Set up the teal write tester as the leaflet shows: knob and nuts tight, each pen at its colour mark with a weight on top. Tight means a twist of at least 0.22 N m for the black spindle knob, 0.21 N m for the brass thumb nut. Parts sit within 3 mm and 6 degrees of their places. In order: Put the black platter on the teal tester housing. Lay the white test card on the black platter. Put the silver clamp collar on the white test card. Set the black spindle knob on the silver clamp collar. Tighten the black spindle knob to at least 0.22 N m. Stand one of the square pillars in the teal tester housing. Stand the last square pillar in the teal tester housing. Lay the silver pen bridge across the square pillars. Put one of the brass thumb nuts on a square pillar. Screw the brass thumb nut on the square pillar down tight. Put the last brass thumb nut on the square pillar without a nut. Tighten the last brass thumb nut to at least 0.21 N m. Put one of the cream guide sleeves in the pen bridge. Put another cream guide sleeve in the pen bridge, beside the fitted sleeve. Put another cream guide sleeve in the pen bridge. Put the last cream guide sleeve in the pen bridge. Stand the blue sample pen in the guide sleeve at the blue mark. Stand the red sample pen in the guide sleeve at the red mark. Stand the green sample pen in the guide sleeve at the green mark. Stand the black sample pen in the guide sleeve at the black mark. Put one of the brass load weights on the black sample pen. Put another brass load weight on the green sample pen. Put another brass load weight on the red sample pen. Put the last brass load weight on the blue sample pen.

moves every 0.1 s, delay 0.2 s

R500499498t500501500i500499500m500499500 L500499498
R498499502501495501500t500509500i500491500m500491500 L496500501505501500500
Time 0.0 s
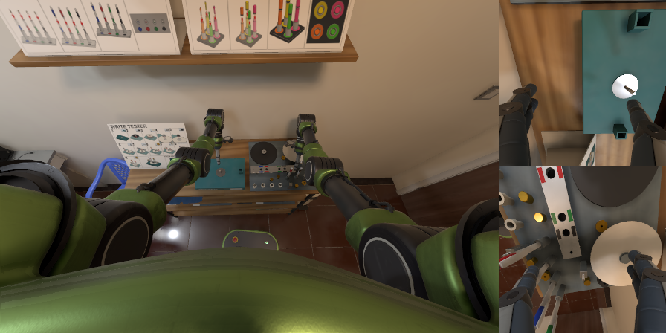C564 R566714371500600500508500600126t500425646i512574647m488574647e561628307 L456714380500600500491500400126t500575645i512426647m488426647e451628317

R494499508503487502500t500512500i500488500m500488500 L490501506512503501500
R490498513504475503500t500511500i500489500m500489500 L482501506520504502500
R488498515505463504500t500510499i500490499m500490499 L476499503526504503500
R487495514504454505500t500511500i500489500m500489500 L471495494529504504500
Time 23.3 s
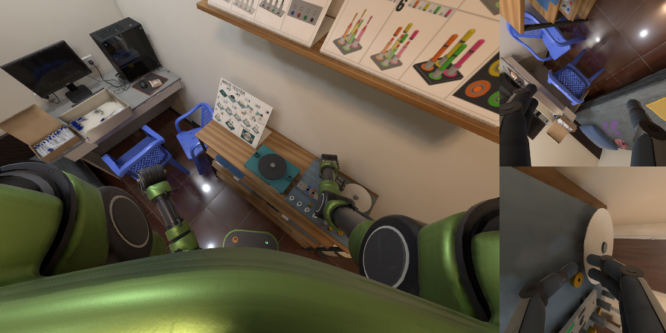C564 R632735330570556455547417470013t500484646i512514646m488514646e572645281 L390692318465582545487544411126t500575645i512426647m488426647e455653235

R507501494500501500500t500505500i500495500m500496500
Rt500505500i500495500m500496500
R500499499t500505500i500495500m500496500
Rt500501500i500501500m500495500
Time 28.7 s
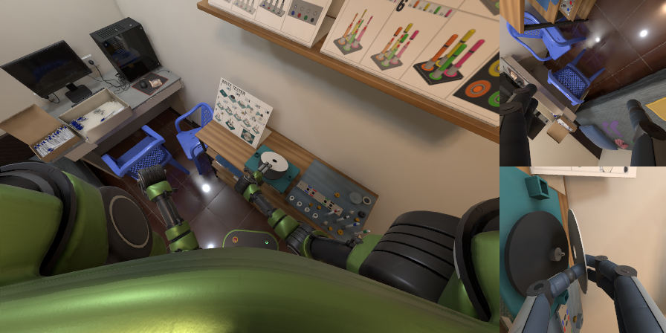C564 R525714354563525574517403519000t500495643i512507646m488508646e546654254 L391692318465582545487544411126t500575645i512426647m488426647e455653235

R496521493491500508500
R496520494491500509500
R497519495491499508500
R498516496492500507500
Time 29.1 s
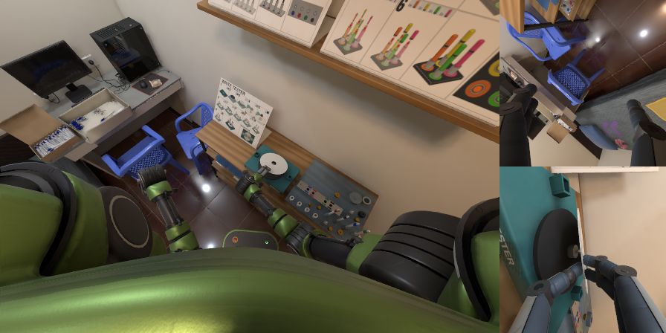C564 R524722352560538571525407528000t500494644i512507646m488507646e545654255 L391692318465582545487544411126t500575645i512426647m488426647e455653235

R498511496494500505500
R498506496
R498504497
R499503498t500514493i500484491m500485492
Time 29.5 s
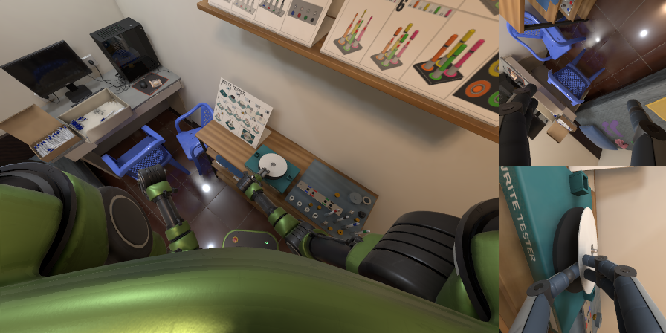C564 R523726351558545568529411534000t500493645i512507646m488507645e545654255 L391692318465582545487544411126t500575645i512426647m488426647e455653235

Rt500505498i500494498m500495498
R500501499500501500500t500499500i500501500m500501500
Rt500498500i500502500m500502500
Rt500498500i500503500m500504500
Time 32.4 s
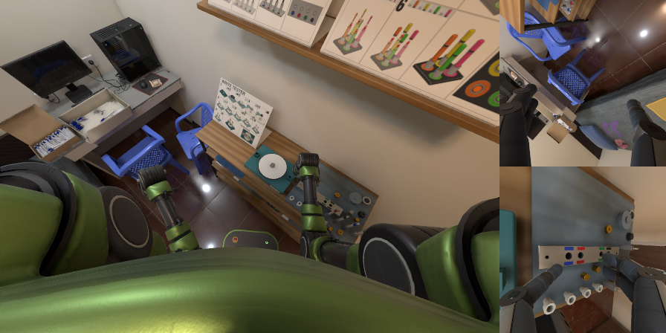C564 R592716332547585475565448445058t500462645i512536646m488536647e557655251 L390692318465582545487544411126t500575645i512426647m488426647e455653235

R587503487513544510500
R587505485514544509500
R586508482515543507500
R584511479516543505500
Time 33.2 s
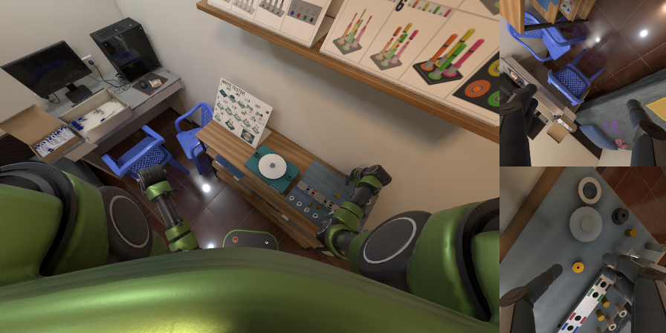C564 R644722321505598481493481402058t500462645i512536646m488536647e575652259 L390692318465582545487544411126t500575645i512426647m488426647e455653235

R564519478515535499500
R549516483511528498500
R530510490507517498500
hold
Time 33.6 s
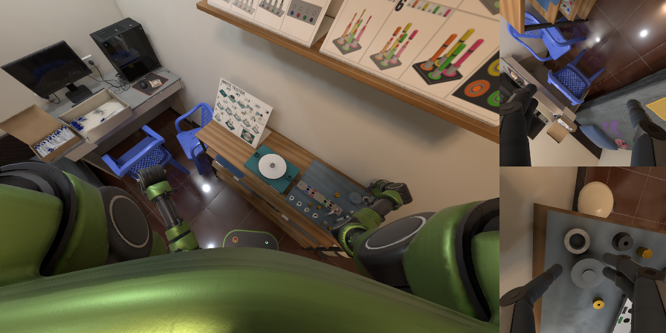C564 R668729313499600498450498413058t500462645i512536646m488537647e585648259 L390692318465582545487544411126t500575645i512426647m488426647e454653235

hold
hold
hold
hold
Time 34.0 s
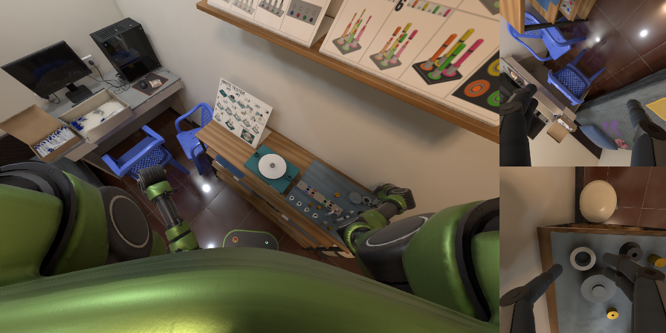C564 R670730313500600500446500416058t500462645i512536646m488537647e588648259 L390692318465582545487544411126t500575645i512426647m488426647e454653235

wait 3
R498498500
hold
hold
R499499500
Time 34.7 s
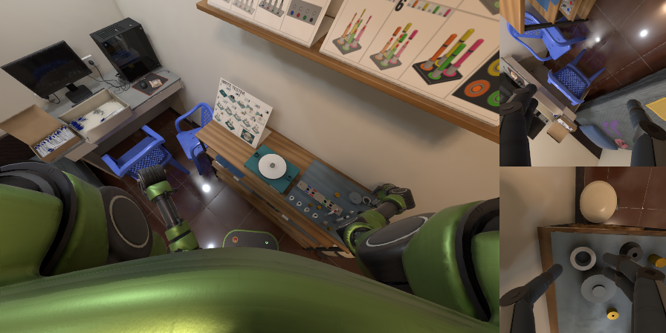C564 R670730313500600500447501415058t500462645i512536646m488537647e587648259 L390692318465582545487544411126t500575645i512426647m488426647e454653235

hold
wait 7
R499508499
R499518499t500504500i500497500m500497500
R499525499500501500500t500505500i500496500m500496500
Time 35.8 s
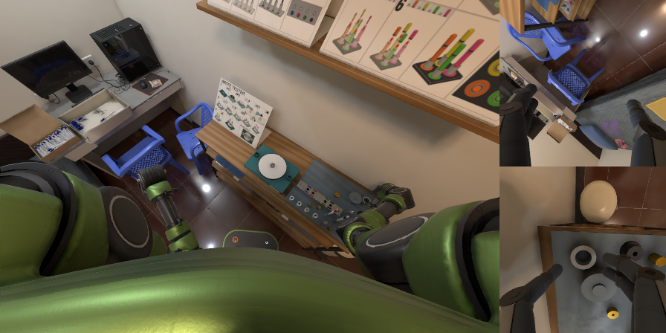C564 R670730313500600500447501415058t500462645i512536646m488537647e588648260 L390692318465582545487544411126t500575645i512426647m488426647e454653235

R499526499t500503500i500497500m500497500
R499518499t500505500i500495500m500495500
R499509499500501500500t500505500i500495500m500495500
Rm500495500
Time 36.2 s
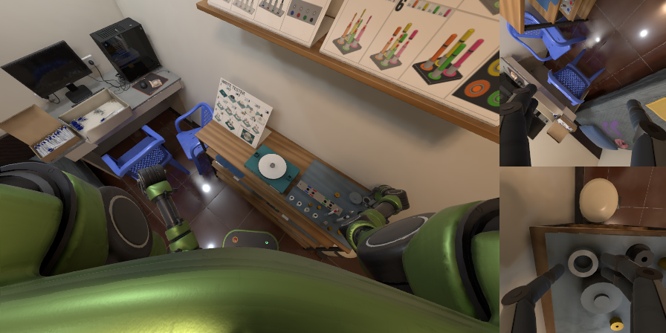C564 R670738313500600500446500416050t500466645i512533646m488533647e591646262 L390692318465582545487544411126t500575645i512426647m488426647e454653235

Rt500501500i500499500m500499500
Rt500509498i500493499m500493499
Rt500516496i500488497m500487497
Rt500518494i500486496m500485496
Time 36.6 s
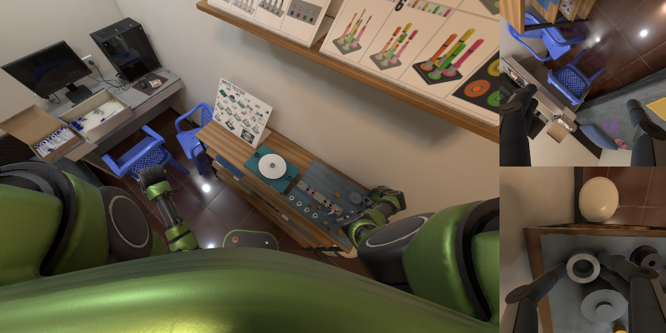C564 R670739313500600500445500416042t500470645i512529646m488529647e592646262 L390692318465582545487544411126t500575645i512426647m488426647e455653235

Rt500514496i500488497m500488497
R500493499t500512497i500489498m500489498
R499481500t500510498i500491498m500491498
R492470502501498500500t500509498
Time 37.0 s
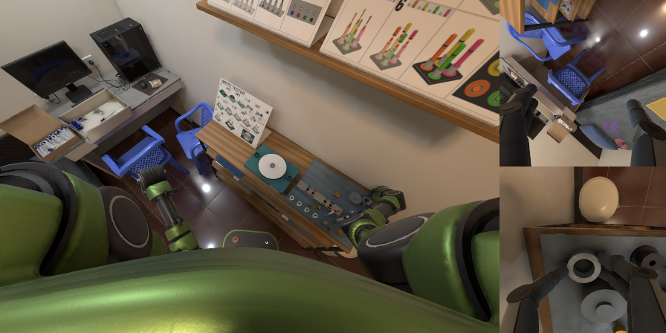C564 R670739313500600500445500416038t500473644i512528646m488528646e591646262 L390692318465582545487544411126t500575645i512426647m488426647e454653235

R480464505500494500500t500508498m500492498
R463465511500489500500t500507499i500492499m500493499
R446470517500484501500
R434478522499480501500i500493499
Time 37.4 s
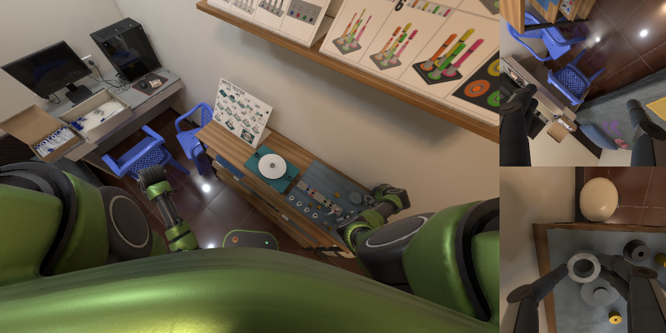C564 R666730315500600501448501414038t500472645i512528646m488528646e583649259 L390692318465582545487544411126t500575645i512426647m488426647e454653235

R427484524499478501500i500494499m500494499
R424489526499477500500t500506499i500495499m500495499
R423491526499477500500t500505499i500496499m500496499
R423492526499477501500m500497499
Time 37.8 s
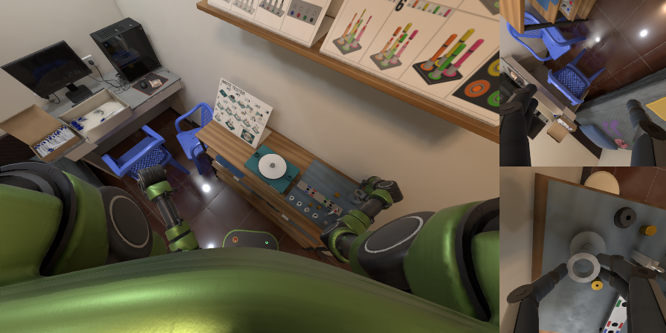C564 R645723322500600499469499405039t500472645i512528647m488527647e570653254 L390692318465582545487544411126t500575645i512426647m488426647e455653235

R423493526500477501500t500504499
R423494526500477501500i500496499
R423494526500477501500
R423494526500477501500t500505499m500496499
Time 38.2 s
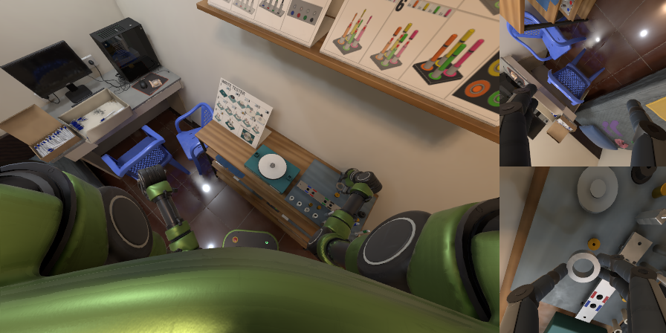C564 R620720331501600498495498400039t500471645i512528647m488528647e561655250 L390692318465582545487544411126t500575645i512426647m488426647e455653235

R422494526500477501500t500506499i500495499
R422494525500477501500
R422494525500477501500
R423494525500477501500
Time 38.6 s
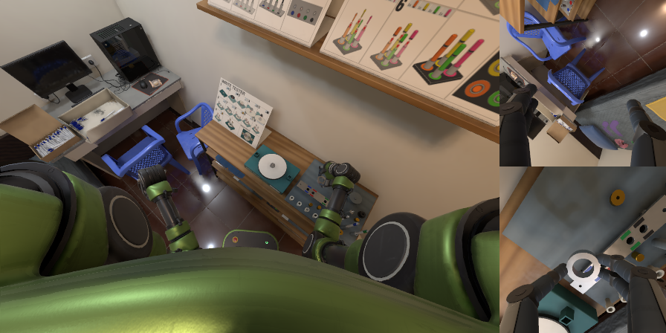C564 R594718340501600498521498402039t500471645i512528647m488527646e558655248 L390692318465582545487544411126t500575645i512426647m488426647e455653235

R423494526500477501500
R422494525500477501500
R422494525501477501500
R422496525501477501500
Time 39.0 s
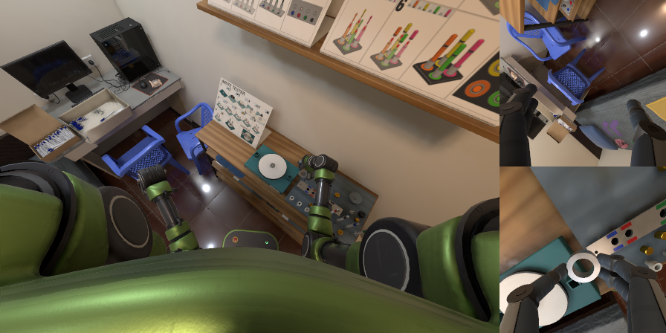C564 R569717349502600498546497411039t500471645i512528647m488527646e557655251 L390692318465582545487544411126t500575645i512426647m488426647e455653235

R423499525500477501500
R431502523499480500500
R444506519499484500500
R462507513499489500500
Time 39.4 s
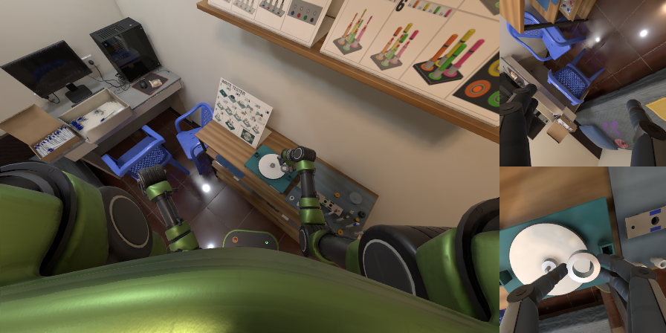C564 R544716357503600498568497426039t500472645i512528647m488527646e555653260 L391692318465582545487544411126t500575645i512426647m488426647e455653235

R479504507t500504499i500496499m500499500
Rt500503499m500500501
Rm500501500
hold
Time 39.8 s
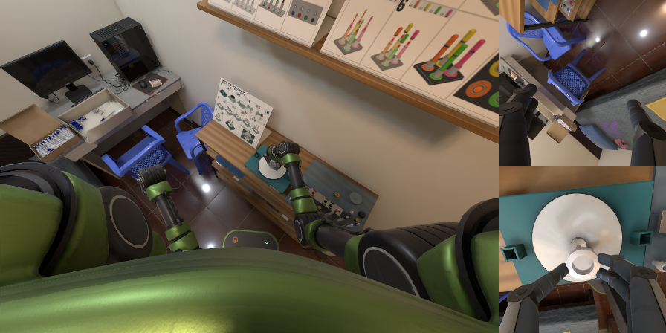C564 R531718361504600497576495435038t500472645i512529647m488526646e553652266 L391692318465582545487544411126t500575645i512426647m488426647e455653235

Rt500502500
Rm500499500
hold
Ri500496499
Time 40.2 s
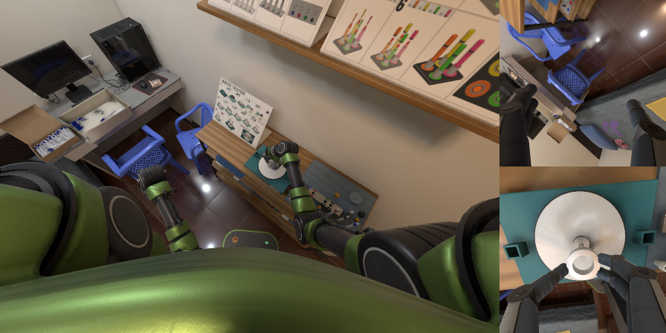C564 R531718362503600497576496435039t500471645i512529647m488527646e552652266 L391692318465582545487544411126t500575645i512426647m488426647e455653235

hold
R501500498
hold
hold
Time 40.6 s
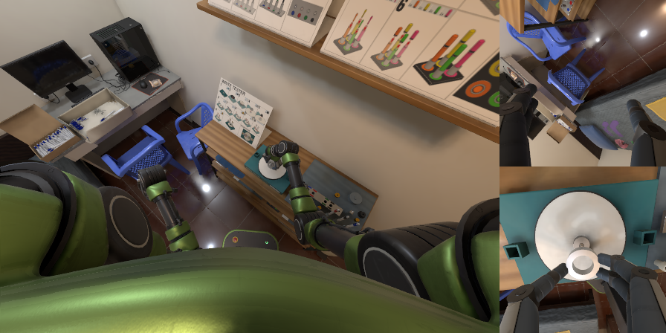C564 R531718362503600497576496435039t500471645i512528646m488526646e553652266 L391692318465582545487544411126t500575645i512426647m488426647e455653235

hold
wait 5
R505504504498500503500
R509509509495500506500
R513512513494500509500
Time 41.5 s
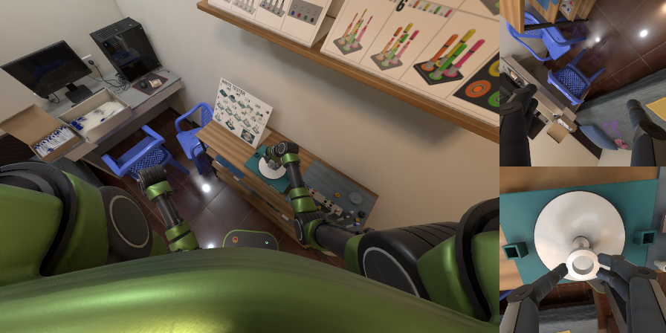C564 R531718361503600497576496435039t500471645i512528646m488526646e553652267 L391692318465582545487544411126t500575645i512426647m488426647e455653235

R513513514493500509500
R509511509
R504509504
R500506499
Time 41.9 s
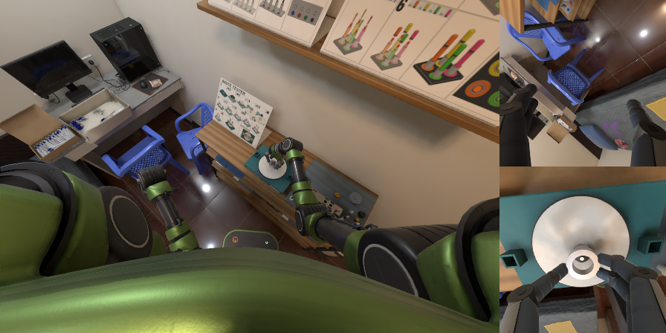C564 R535722365494599490576498436039t500471645i512528646m488526646e554649276 L391692318465582545487544411126t500575645i512426647m488426647e455653235

R499503497
R498501496
R498501496
R499502498503500498500
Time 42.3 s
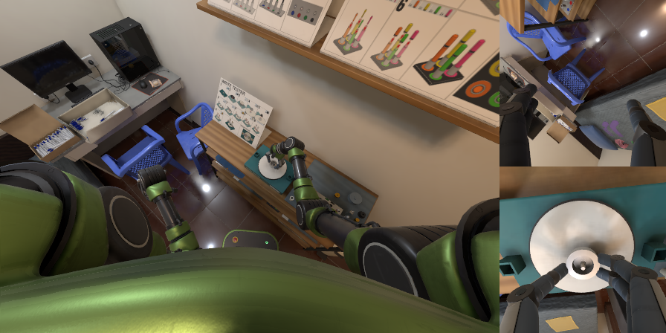C564 R535724366493599489576498436039t500471645i512528646m488526646e554649276 L391692318465582545487544411126t500575645i512426647m488426647e455653235

R499503498506500496500
R499503498508500494500
R498502497509500493500
hold
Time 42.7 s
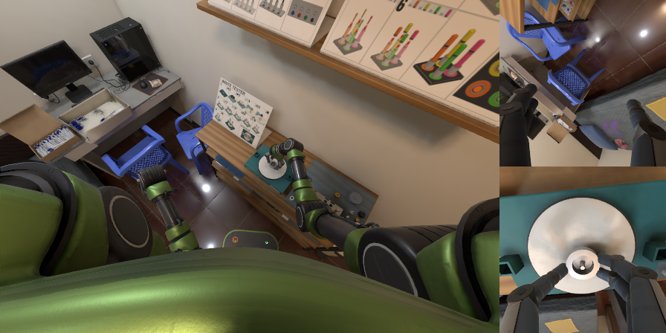C564 R534726365496600494576499435039t500471645i512528646m488526646e554650273 L390692318465582545487544411126t500575645i512426647m488426647e455653235

R500501498504500497500
hold
hold
hold
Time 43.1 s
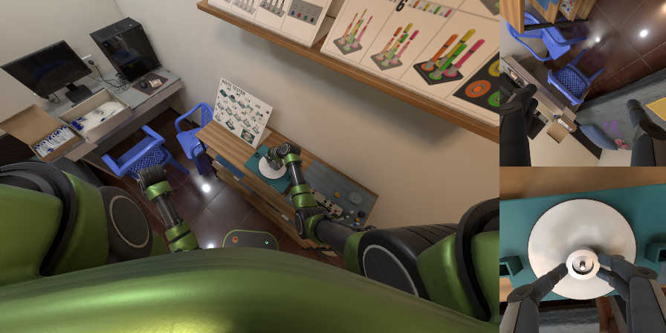C564 R534726365501600499576499435039t500471645i512528646m488526646e553651270 L391692318465582545487544411126t500575645i512426647m488426647e455653235

R500499499
R500500499
R500503499
R501504499t500501500i500498500
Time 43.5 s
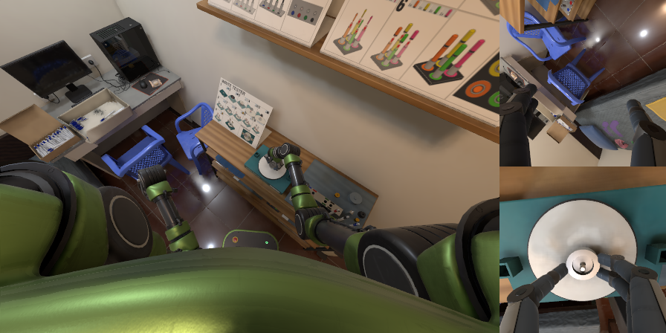C564 R534726365501600500576499435039t500471645i512528646m488526646e553651270 L391692318465582545487544411126t500575645i512426647m488426647e455653235

R501503499500501500500t500501500i500500501
Rt500498500i500502500m500502500
Rt500497500i500503500m500503500
R500500499500501500500t500496500i500504499m500505500
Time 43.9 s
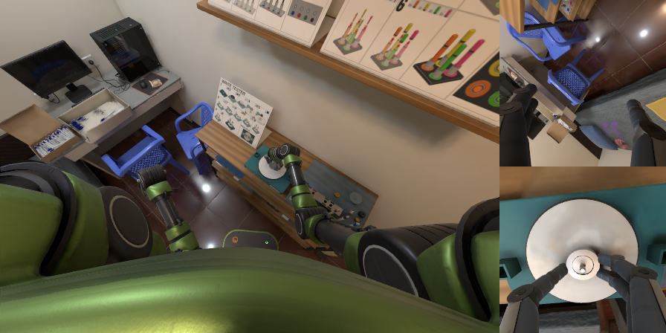C564 R534727365501600500576499435040t500471646i512529647m488526646e553651270 L391692318465582545487544411126t500575645i512426647m488426647e455653235

Rt500492500i500508500m500509500
Rm500509500
hold
Ri500502500
